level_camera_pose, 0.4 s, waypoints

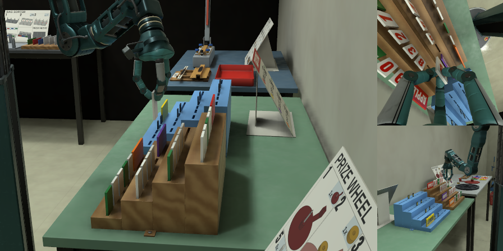R -86 281 1163, 1 100 4, -40 -3 92, 8, tips 0 -13 152, 11 6 151, -10 6 152. Base. Camera 519, 0 30 95, 100 1 0
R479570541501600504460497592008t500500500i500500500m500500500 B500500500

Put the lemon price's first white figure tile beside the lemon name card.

R477579582500600504460496592000t500503499i492496496m505497498
